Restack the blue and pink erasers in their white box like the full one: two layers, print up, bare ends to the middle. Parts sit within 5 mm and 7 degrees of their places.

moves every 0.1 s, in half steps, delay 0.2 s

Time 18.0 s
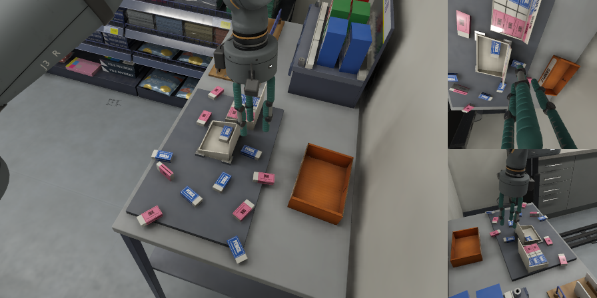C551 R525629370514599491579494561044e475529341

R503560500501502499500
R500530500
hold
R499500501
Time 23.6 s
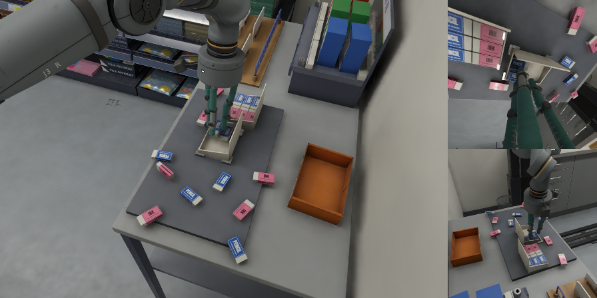C551 R501644385496599485566491425029e469548354

R521506494495500483500
R510510499490500468508
R498506507492500474500
hold
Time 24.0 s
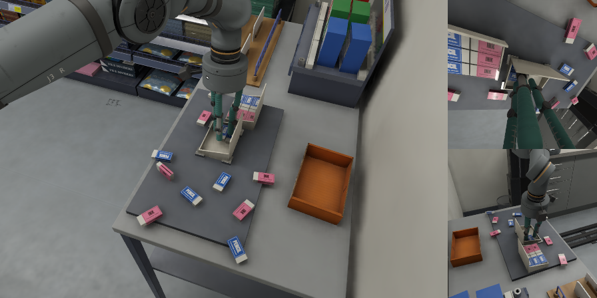C551 R505647383503598482565484425029e469552354

hold
R504500496
R506500497
R510500496
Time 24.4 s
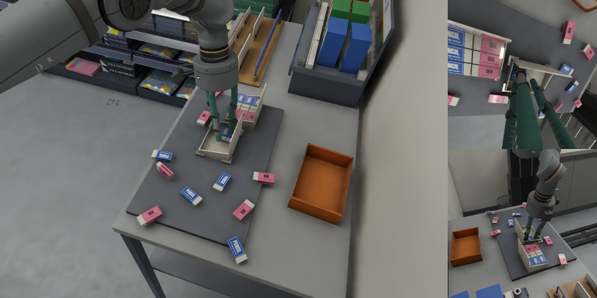C551 R506647384511597480563477426037e464549358

R510500496
R509498497
R501498501
R494498503
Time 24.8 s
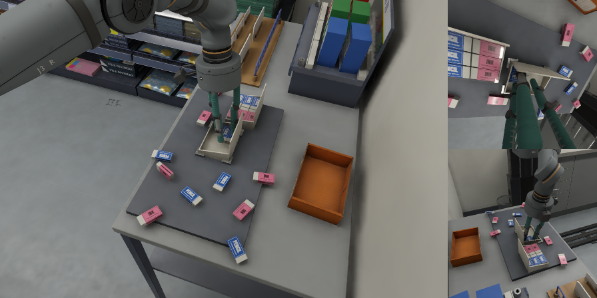C551 R507647383511597480563477426037e465550357

R494490503
R497484503
R499488501
R499496501
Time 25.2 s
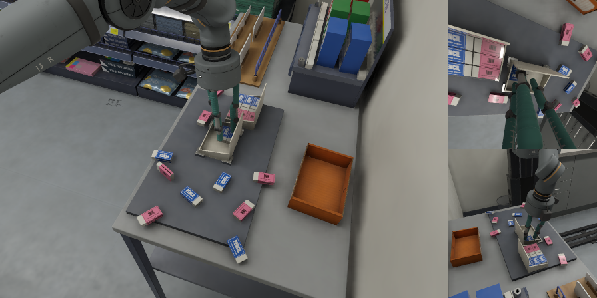C551 R506645384512597480563477426037e465548357

hold
hold
R498474504
R497446506
R494420497
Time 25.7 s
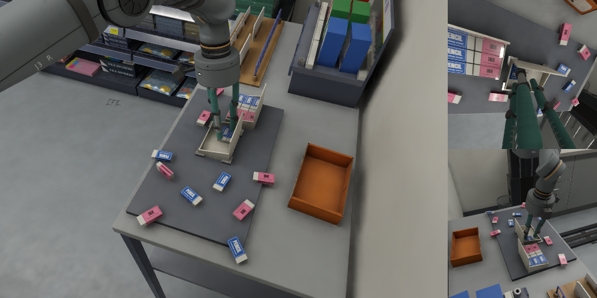C551 R506645384511597480563477426037e465547357

R494410481503502503500
R496434446510508505500
R499466411514512506507
R497488391515514508500
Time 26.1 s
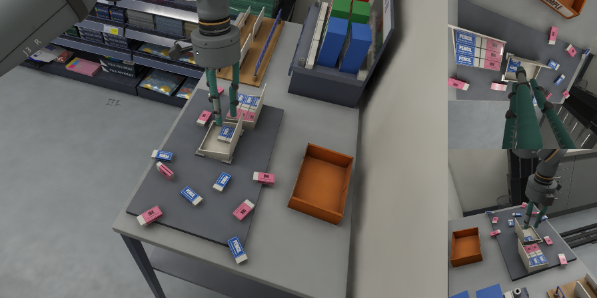C551 R505629383511598481563478425037e463535354

R497498388515516510500
R497510388515516510500
R498524398514514509500
R498556428507508507500
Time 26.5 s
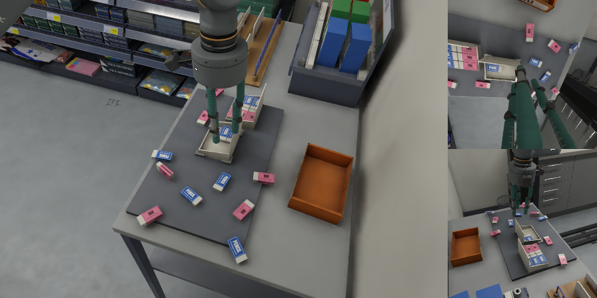C551 R504625362505600493556491418044e465515338

R497586465501504504500
R499586490
R499562499
R499530499
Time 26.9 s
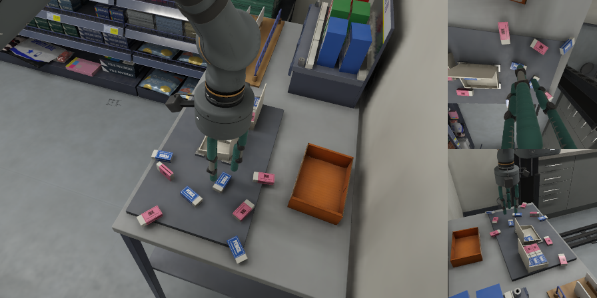C551 R504636346500600500550500414044e473516329

R499510499
hold
hold
hold
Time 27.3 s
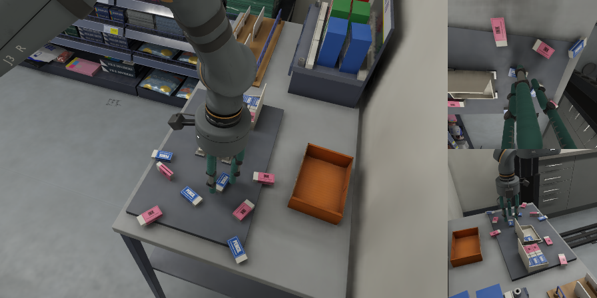C551 R504645345500600499550499413044e476522330

hold
R501508499501500501500
R501518499
R501520499
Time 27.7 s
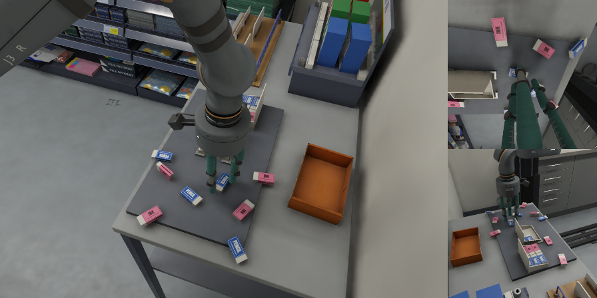C551 R504645345500600499550499413044e476522331

R500514500501500499500
hold
hold
hold
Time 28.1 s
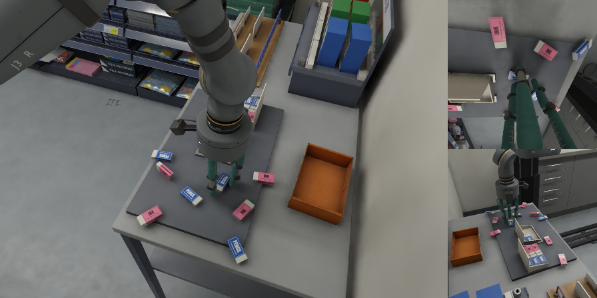C551 R504649345500600500550500413044e478524331

R500502500500500500483
hold
R500500500
hold
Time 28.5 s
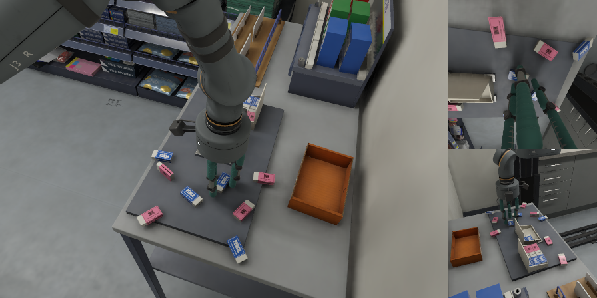C551 R504649345500600500550500413043e478525331

hold
hold
R500500500500500500497
hold
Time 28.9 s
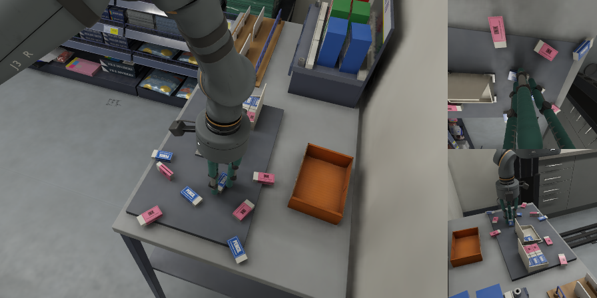C551 R504649345500600500550500413029e478525331

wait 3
R500478500
R497454506
R485442522501496501500
R470444544500490503500
R465466571500486503500
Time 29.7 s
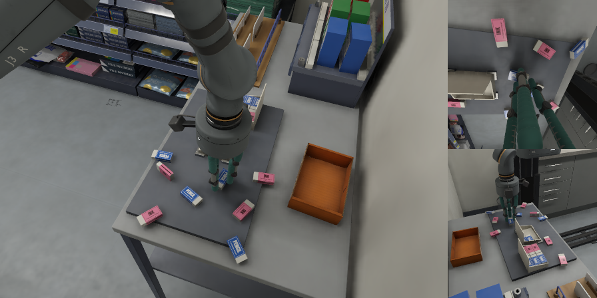C551 R504644346500600500550500413029e476521330

R467490591501486504500
R484502600501486504500
R503502601501486504500
R515506595501488504500
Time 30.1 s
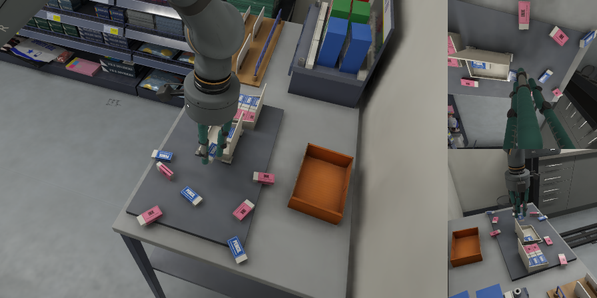C551 R497636360498600501558502418029e468518336

R518512584503490503500
R512524557
R507530529
R504520510
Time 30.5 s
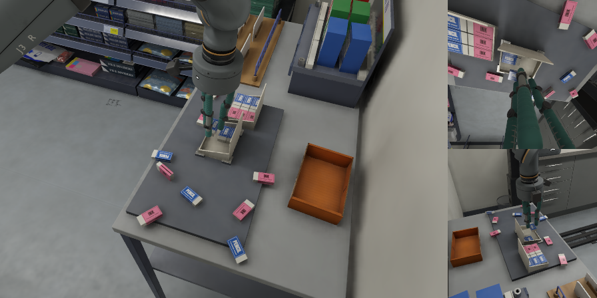C551 R499637380495600500565504424029e469530347

hold
R501500499501498499500
hold
hold
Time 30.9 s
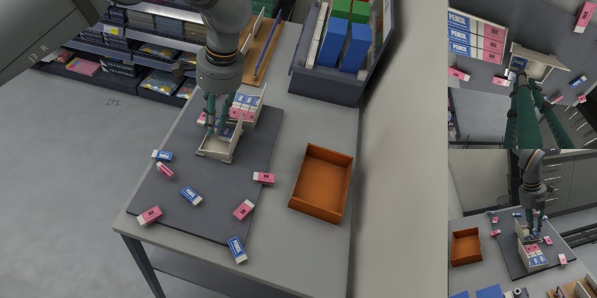C551 R500641384495600501565504424029e470535349

hold
hold
R500504500
R500510500
R501520501
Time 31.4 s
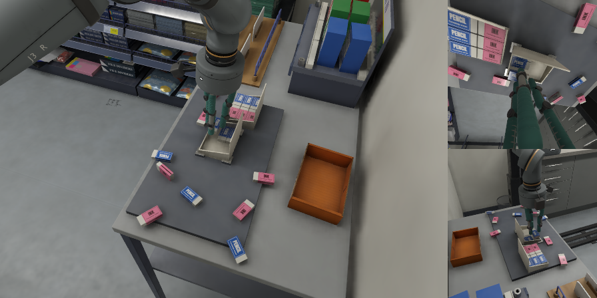C551 R500642384495600501566504425029e470535349

R503528503
R501520504
R500510503500500500508
hold
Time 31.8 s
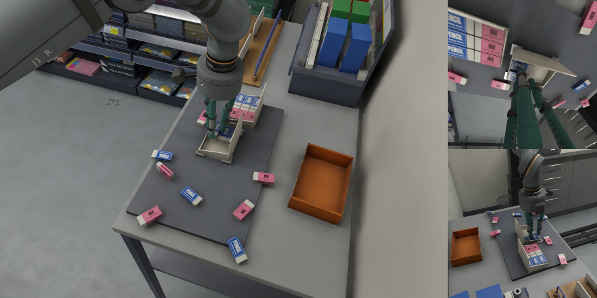C551 R501646385495600501566504425029e470538349

R501500501
hold
R500498500
R500492500
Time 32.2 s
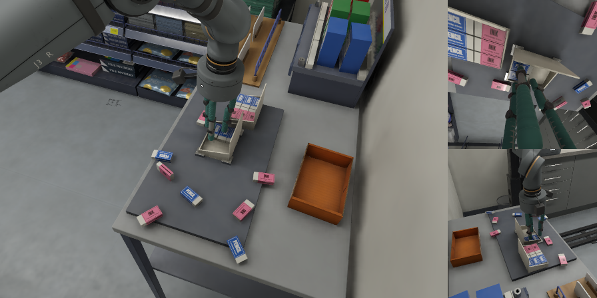C551 R501647385495600501566504425037e471539350

R500484500
R500488500
hold
hold
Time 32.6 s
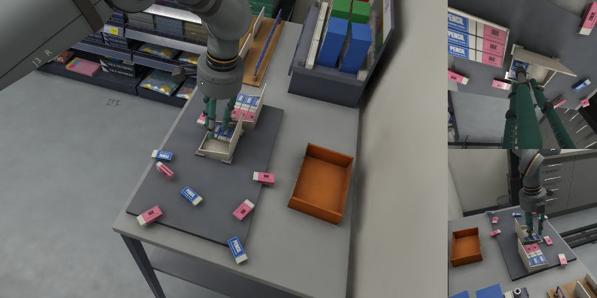C551 R501644385495600501566504425037e470538350

hold
R499486517503492497500
R500476538507482493500
R502480569512466486500
R502492593516454482507
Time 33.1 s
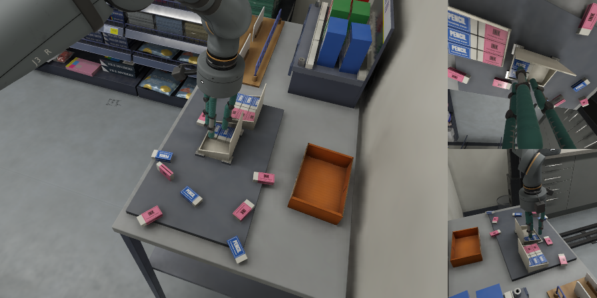C551 R501643386496600502568504427037e470537350

R502498608516446479500
R503500609514446476500
R502502608514448474500
R502506599512452475500
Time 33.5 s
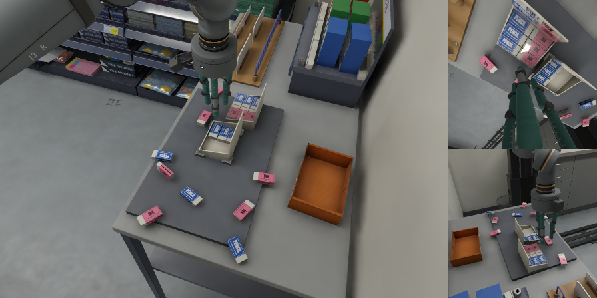C551 R501641405506599512588501452042e465540355

R502516572509464481500
R501524543506480489500
R502518520503492494500
hold
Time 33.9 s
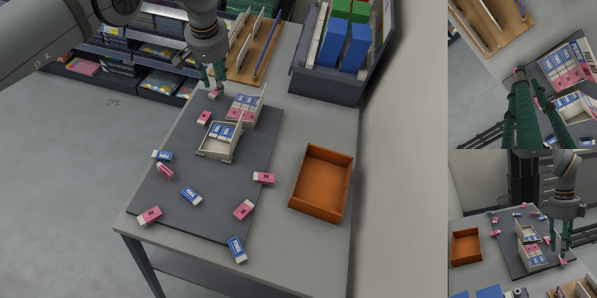C551 R501642425517596523598487484044e460551361

R501500501
hold
hold
hold
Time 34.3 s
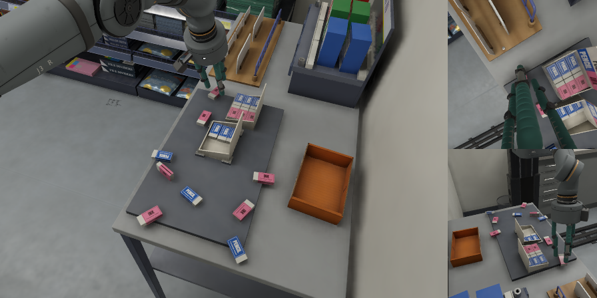C551 R502644427518595525598485487044e459554362

hold
R499508499
R497518500
R497518500
R500514500
